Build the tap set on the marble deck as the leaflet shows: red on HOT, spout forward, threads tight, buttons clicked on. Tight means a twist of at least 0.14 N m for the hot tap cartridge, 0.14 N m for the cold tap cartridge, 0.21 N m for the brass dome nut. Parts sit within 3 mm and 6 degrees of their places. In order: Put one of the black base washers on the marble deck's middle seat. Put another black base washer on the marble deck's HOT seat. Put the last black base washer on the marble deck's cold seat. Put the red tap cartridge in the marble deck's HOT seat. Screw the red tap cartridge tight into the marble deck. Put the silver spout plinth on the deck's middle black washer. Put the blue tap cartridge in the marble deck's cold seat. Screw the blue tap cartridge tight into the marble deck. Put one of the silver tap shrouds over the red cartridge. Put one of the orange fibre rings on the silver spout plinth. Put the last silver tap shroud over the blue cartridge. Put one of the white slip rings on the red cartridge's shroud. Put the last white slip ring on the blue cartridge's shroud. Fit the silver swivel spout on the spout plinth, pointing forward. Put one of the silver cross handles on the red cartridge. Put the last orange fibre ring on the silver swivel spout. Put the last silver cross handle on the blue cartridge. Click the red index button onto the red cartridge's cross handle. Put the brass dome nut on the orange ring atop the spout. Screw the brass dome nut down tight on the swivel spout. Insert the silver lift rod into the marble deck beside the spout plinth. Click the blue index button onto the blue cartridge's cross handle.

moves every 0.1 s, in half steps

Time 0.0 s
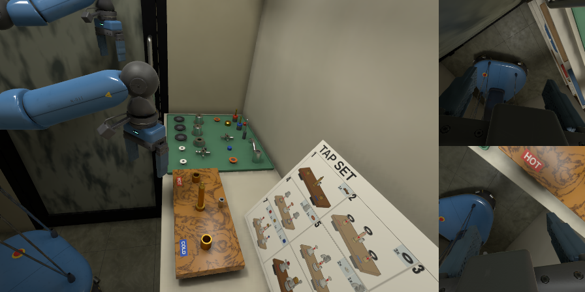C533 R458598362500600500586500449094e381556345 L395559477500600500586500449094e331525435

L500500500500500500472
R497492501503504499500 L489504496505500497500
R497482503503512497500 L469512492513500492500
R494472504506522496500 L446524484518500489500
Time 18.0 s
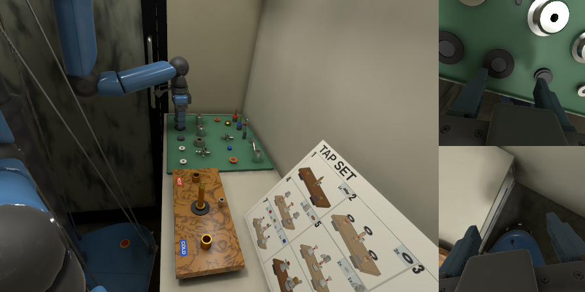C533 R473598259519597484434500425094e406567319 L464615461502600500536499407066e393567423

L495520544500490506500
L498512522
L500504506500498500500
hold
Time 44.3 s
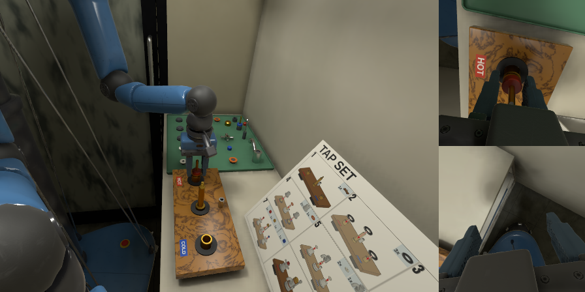C533 R473598259519597484434500425094e406567319 L490610374500600500596500529034e422564415

L500498500500440500500
L500500500500470500500
hold
L500500500500508500500
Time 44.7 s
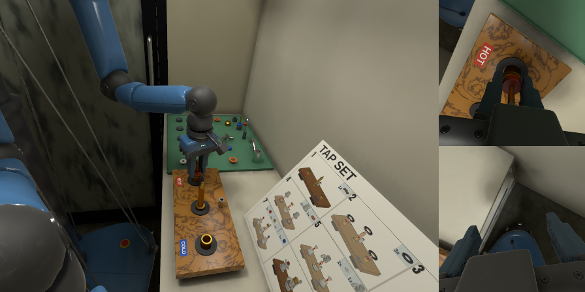C533 R473598259519597484434500425094e406567319 L490610374500600500583500556027e422564415

L500500500500548500500
L500500500500588500500
L500500500500606500500
L500500500500608500500
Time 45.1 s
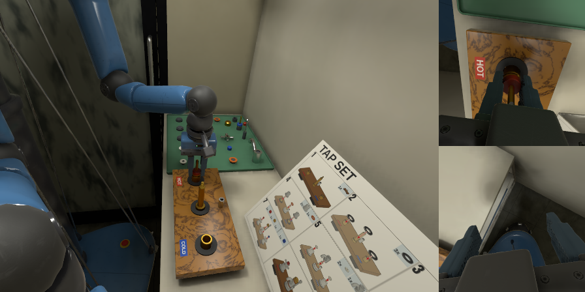C533 R473598259519597484434500425094e406567319 L490610374500600500600500503025e422564415

L500500500500608500500
L498500499500608500500
L498500499500608500500
L498500499499608502500
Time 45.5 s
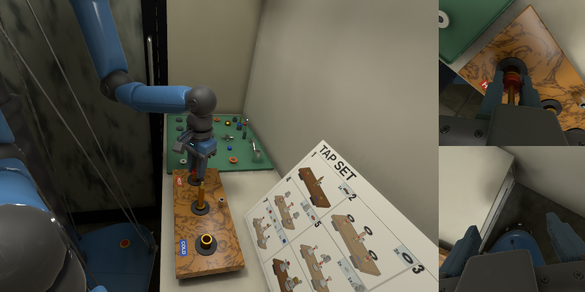C533 R473598259519597484434500425094e406567319 L490610374500600500570500428025e422564415

L498500499499608502500
L498500499500608500500
L498500501500608500500
L498500501499608502500
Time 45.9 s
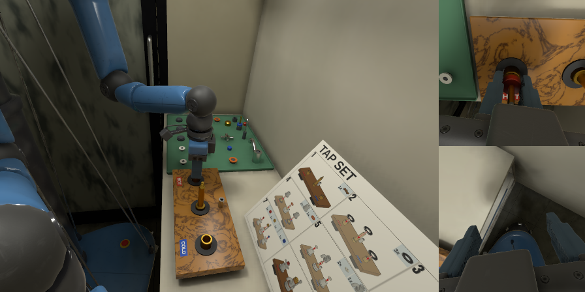C533 R473598259519597484434500425094e406567319 L490610374501600500494500400025e422564415

L498500501499608502500
L498500501500608500500
L498500501500608500500
L498500501499610502500
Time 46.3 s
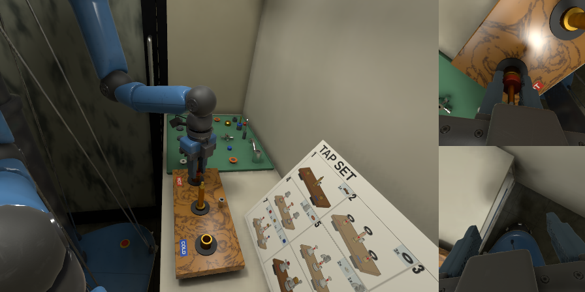C533 R473598259519597484434500425094e406567319 L490611374501600500422500437025e422564415

L498500501502608501500
L499500502500608500500
L499500502499608502500
L499500502502608501500
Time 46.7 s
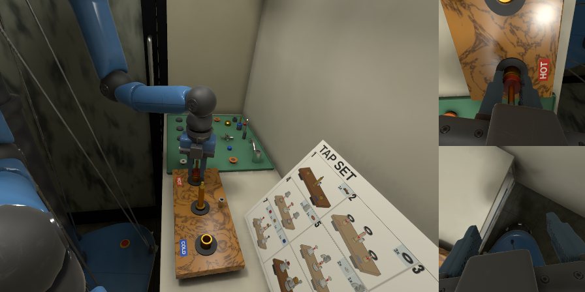C533 R473598259519597484434500425094e406567319 L490611374500600500401500515025e422564415

L499500502502608501500
L499500502500608500500
L499500502500608500500
L499500502502608501500
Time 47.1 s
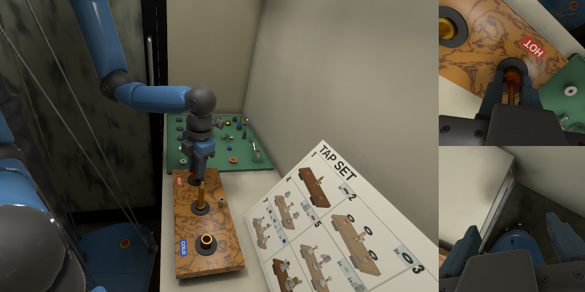C533 R473598259519597484434500425094e406567319 L490611374500600500436501577025e422564415

L499500502500608500500
L499500502500600500500
L499500502502562501500
L499500502500522500500
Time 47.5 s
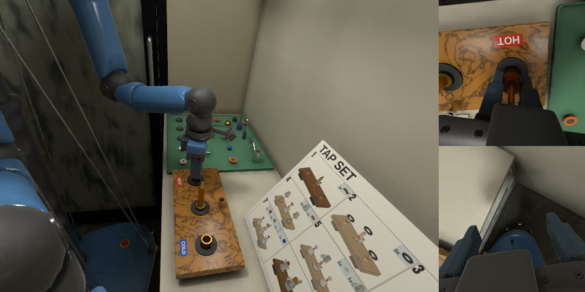C533 R473598259519597484434500425094e406567319 L490611374500600500509500600025e422564415

hold
hold
L500500500500500500510
L500500500502494501509
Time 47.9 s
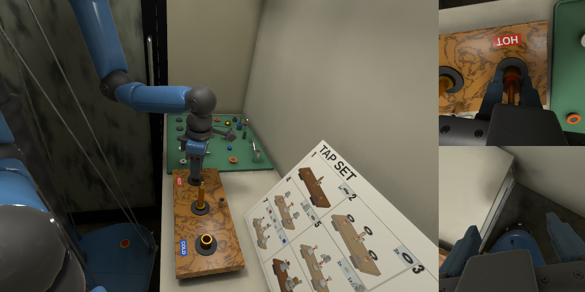C533 R473598259519597484434500425094e406567319 L490611374500600500511500599025e422564415

L499500502500458500500
L499500502500418500500
L500498500502402501500
L501498498502400501500
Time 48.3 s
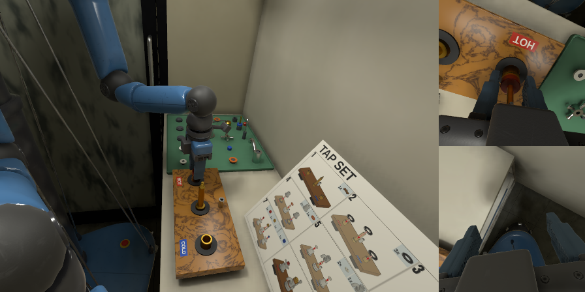C533 R473598259519597484434500425094e406567319 L490611375500600500452500588034e422564415

L501500498500400500500
L500500500500402500500
L499498502500402500500
L500498500500400500500
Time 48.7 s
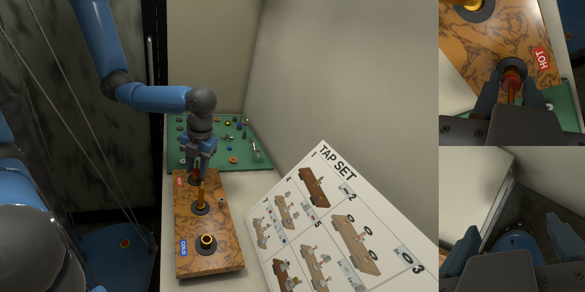C533 R473598259519597484434500425094e406567319 L490610374500600500405500531034e422564415

L500500500500400500500
L500500500500400500500
L500500500500400500500
L500500500500402500500
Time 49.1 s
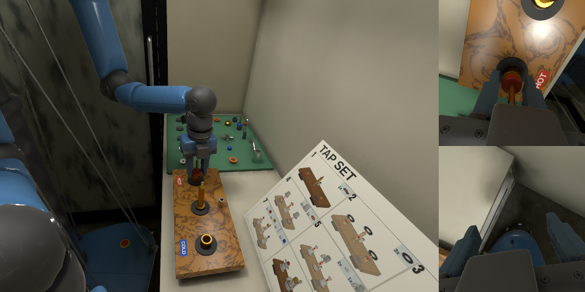C533 R473598259519597484434500425094e406567319 L490611374500600500410500456034e422564415

L500500500500402500500
L500500500500400500500
L498500499500400500500
L498498499500402500500
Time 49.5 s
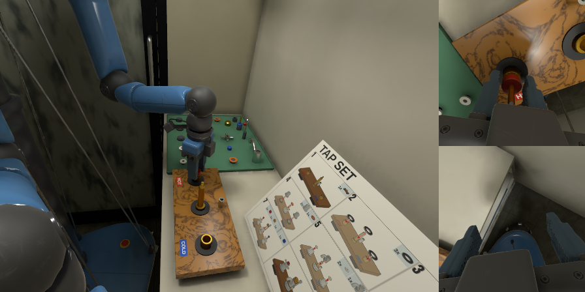C533 R473598259519597484434500425094e406567319 L490611374500600500466500406034e422564415

L500498500500402500500
L500500500500400500500
L499500502500400500500
L499500502500400500500
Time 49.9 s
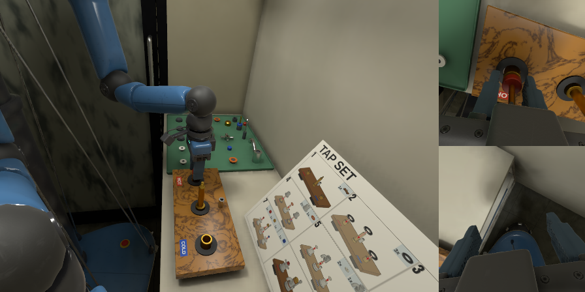C533 R473598259519597484434500425094e406567319 L490611374500600500532500405034e422564415

L500500500500400500500
L500500500500402500500
L500498500500402500500
L500498500500400500500
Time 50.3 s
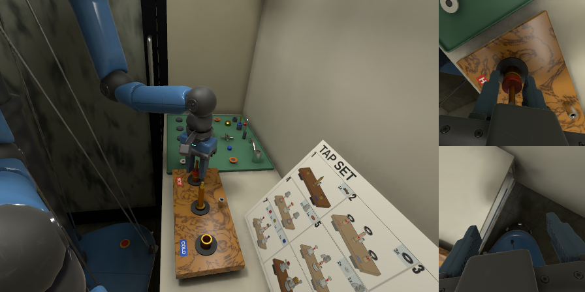C533 R473598259519597484434500425094e406567319 L490611374500600500592500462034e422564415

L500500500500400500500
L500500500500400500500
L500500500500400500500
L500500500500408500483
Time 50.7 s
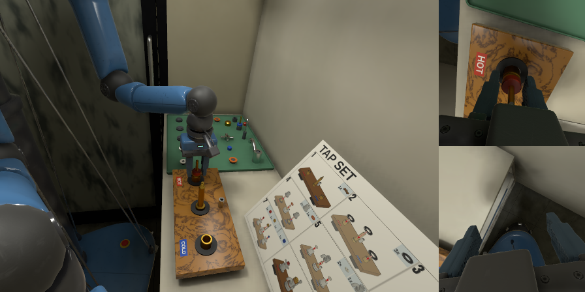C533 R473598259519597484434500425094e406567319 L490611374500600500593500536034e422564415

L500498500500436500500
L500498500501468498500
hold
L500500500500508500500
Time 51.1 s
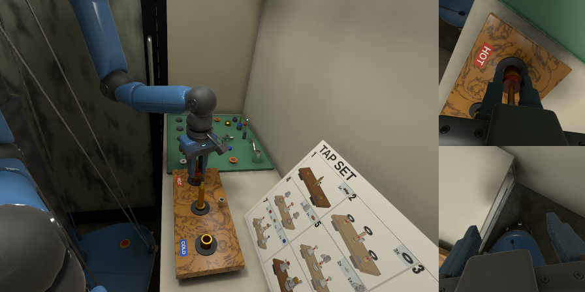C533 R473598259519597484434500425094e406567319 L490610374500600500583500555025e422564415

L500500500500548500500
L500500500500588500500
L500500500500606500490
L500500500500608500500
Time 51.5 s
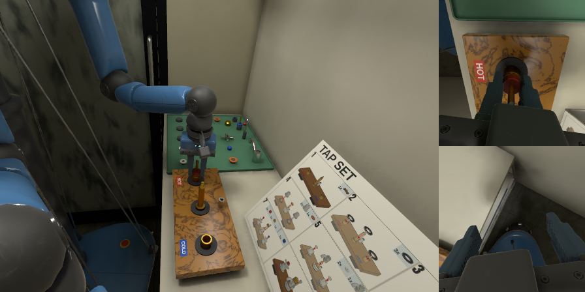C533 R473598259519597484434500425094e406567319 L490611374500600500600500493025e422564415

L500500500500608500500
L498500499500608500500
L498500499500608500500
L498500499500608500500
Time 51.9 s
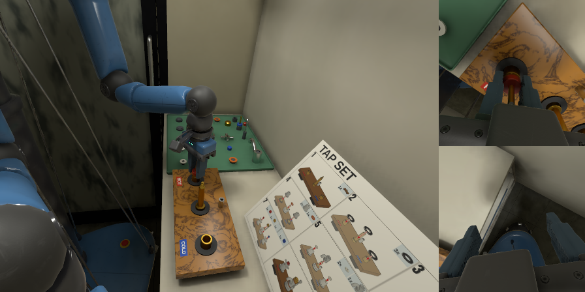C533 R473598259519597484434500425094e406567319 L490611374500600500562500421025e422564415

L498500499500608500500
L498500501500608500500
L498500501500608500500
L498500501500608500500
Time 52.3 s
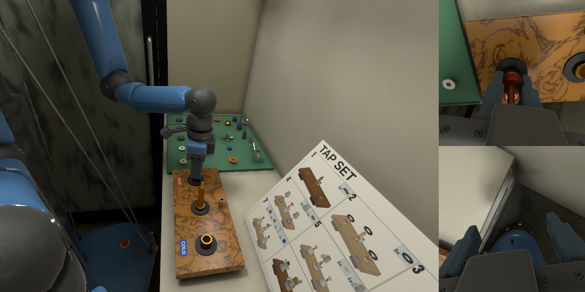C533 R473598259519597484434500425094e406567319 L490611374501600500494500400025e422564415

L498500501500608500500
L498500501500608500500
L498500501500608500500
L498500501502608501500
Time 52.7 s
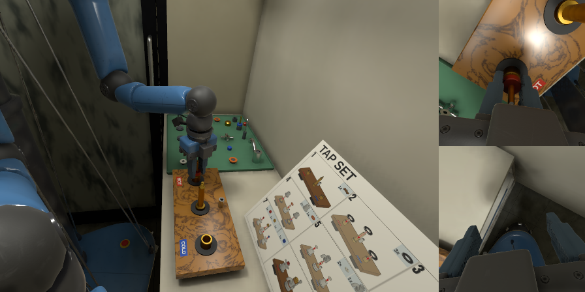C533 R473598259519597484434500425094e406567319 L490611374501600500416500446025e422564415

L498500501502608501500
L499500502500608500500
L499500502500608500500
L499500502502608501500
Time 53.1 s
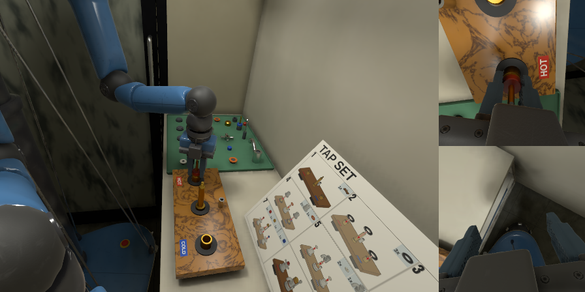C533 R473598259519597484434500425094e406567319 L490611374500600500403500525025e422564415

L499500502500610500500
L499500502500610500500
L499500502500608500500
L499500502500608500500
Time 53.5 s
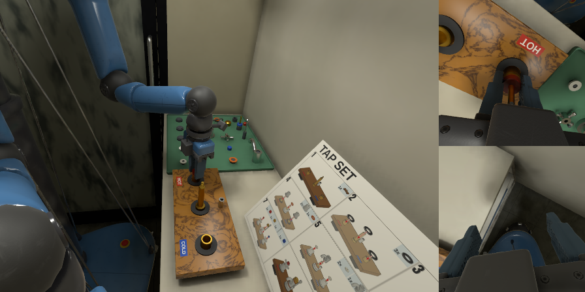C533 R473598259519597484434500425094e406567319 L490611374500600500454500589025e422564415

L499500502500608500500
L499500502500600500500
L499500502500562500500
hold
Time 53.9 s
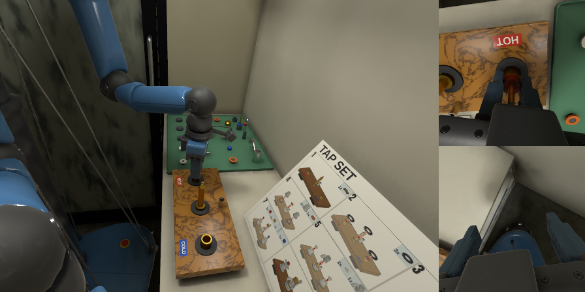C533 R473598259519597484434500425094e406567319 L490611374500600500511500599025e422564415

hold
L500500500500500500500
L500500500500500500510
L500500500500502500509
L499500502500496500500
L499500502500458500500
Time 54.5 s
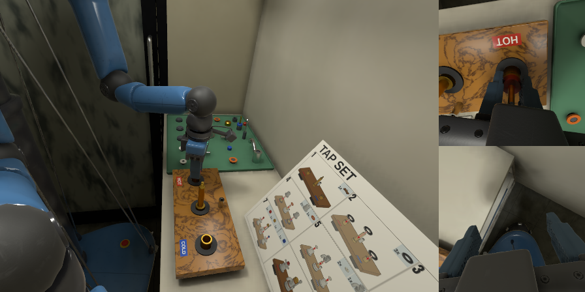C533 R473598259519597484434500425094e406567319 L490611374500600500510500599025e422564415

L499500502500418500500
L500500500500402500500
L500500500500400500500
L500500500500400500500
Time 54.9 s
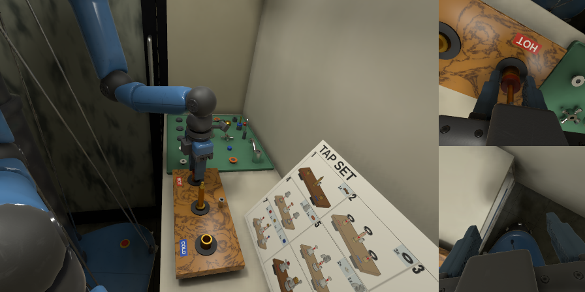C533 R473598259519597484434500425094e406567319 L490611375500600500453500588034e422564415

L500498500500400500500
L500498500500400500500
L500500500502400501500
L500500500502402501500
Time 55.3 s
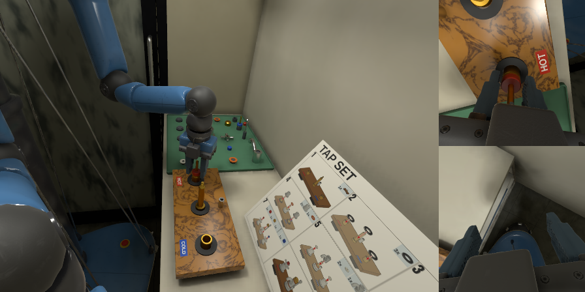C533 R473598259519597484434500425094e406567319 L490611375500600500405500530034e422564415

L500500500500402500500
L500500500500400500500
L500500500500400500500
L500498500500400500500
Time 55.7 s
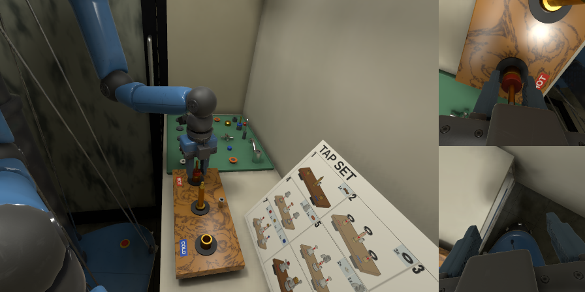C533 R473598259519597484434500425094e406567319 L490611374500600500415500448034e422564415

L500498500500400500500
L500500500500402500500
L500500500500402500500
L500500500500400500500
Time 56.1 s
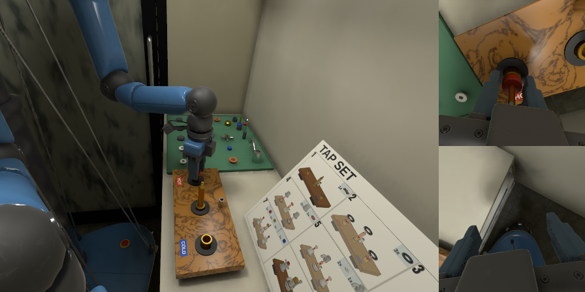C533 R473598259519597484434500425094e406567319 L490611374500600500475500403034e422564415

L500500500500400500500
L498498499500400500500
L498498499501402498500
L500500500501402498500
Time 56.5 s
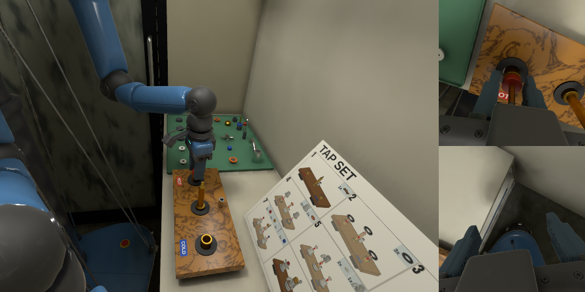C533 R473598259519597484434500425094e406567319 L490611374500600500549500413034e422564415

L500500500500400500500
L500500500500400500500
L500500500500402500500
L500500500500400500500
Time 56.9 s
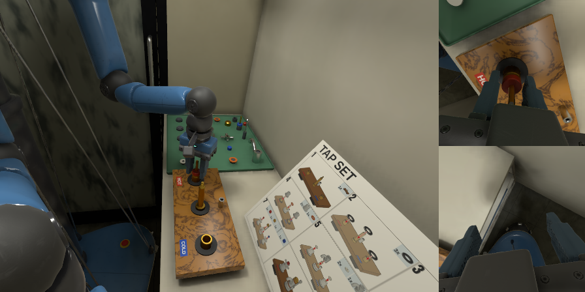C533 R473598259519597484434500425094e406567319 L490611374500600500596500471034e422564415

L499498502500400500500
L499498502500400500500
L500500500500406500483
L500500500500438500500
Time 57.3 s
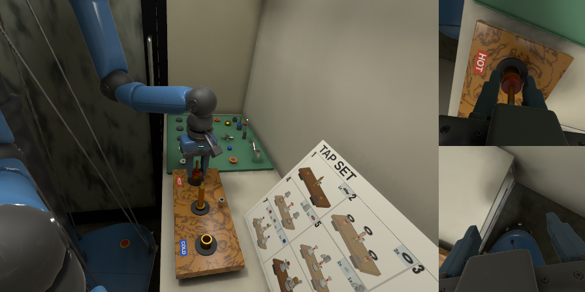C533 R473598259519597484434500425094e406567319 L490611375500600500593500537034e422564415

L500500500501470498500
hold
L498500499500506500500
L500500500500548500500
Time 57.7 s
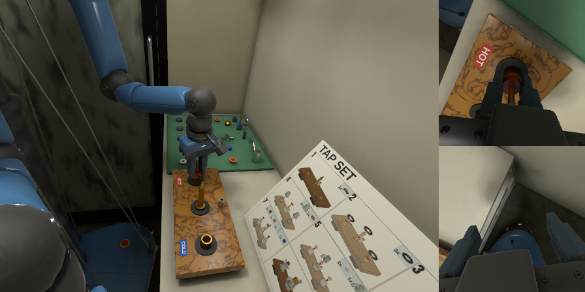C533 R473598259519597484434500425094e406567319 L490611374500600500583500555025e422564415

L500500500500588500500
L500500500500606500500
L500500500500608500500
L498500499500608500500
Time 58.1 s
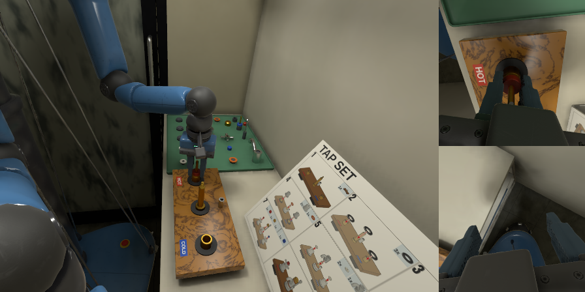C533 R473598259519597484434500425094e406567319 L490611374500600500600500493025e422564415

L498500499499608502500
L498500499499608502500
L498500499500608500500
L498500499500608500500
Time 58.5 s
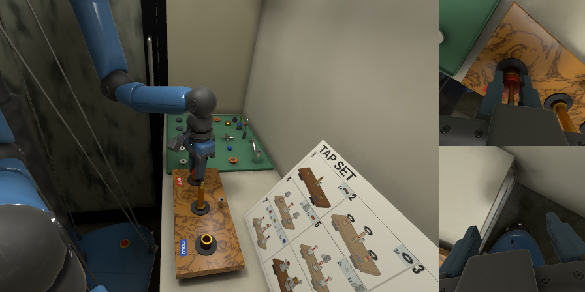C533 R473598259519597484434500425094e406567319 L490611374500600500562500422025e422564415

L498500499500608500500
L498500501500608500500
L498500501500608500500
L498500501502608501500
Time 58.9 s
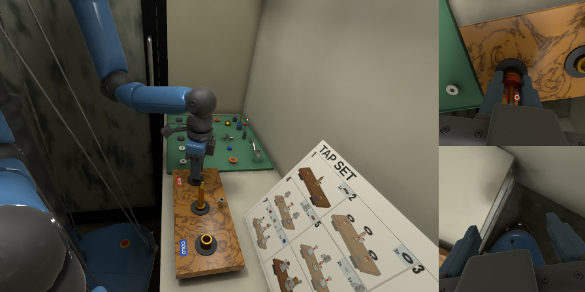C533 R473598259519597484434500425094e406567319 L490611374500600500474500403025e422564415

L498500501502610501500
L498500501500610500500
L498500501500608500500
L498500501502606501500
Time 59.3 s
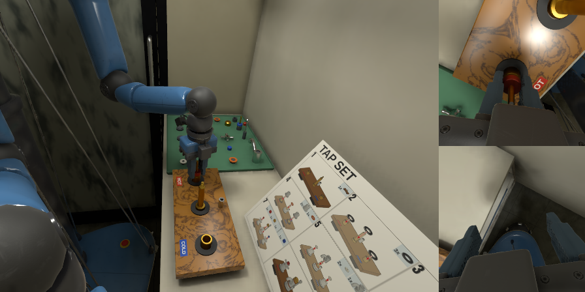C533 R473598259519597484434500425094e406567319 L490611374500600500411500455025e422564415

L499500502502608501500
L499500502500610500500
L499500502500608500500
L499500502500608500500
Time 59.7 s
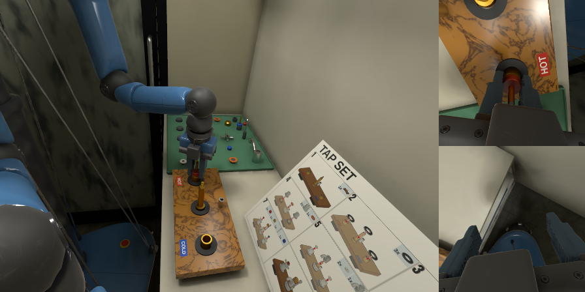C533 R473598259519597484434500425094e406567319 L490611374500600500407500536025e422564415

L499500502500608500500
L499500502500608500500
L499500502500608500500
L499500502500608500500
